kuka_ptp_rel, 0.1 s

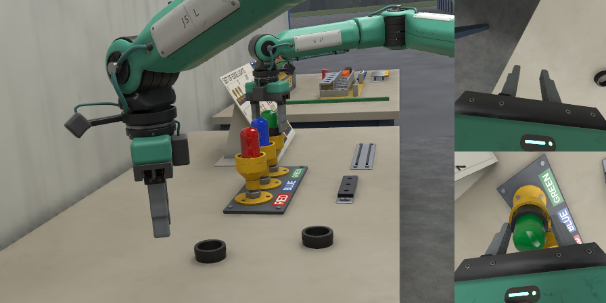R joints 101 58 -102 88 -84 87 -40, 635 -414 139, 0 0 -100, -93 36 0, 67. L joints -43 134 28 94 121 -67 45, 603 405 182, 0 1 -100, 36 -93 -1, 34. Torso joints 587. Base. Camera 297 1076 442, 29 -93 -23, -96 -28 -8

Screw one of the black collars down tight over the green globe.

R: PTP_REL {A1 -0.43, A2 0.08, A3 0.67, A4 0.04, A5 -0.29, A6 0.30, A7 -11.42}
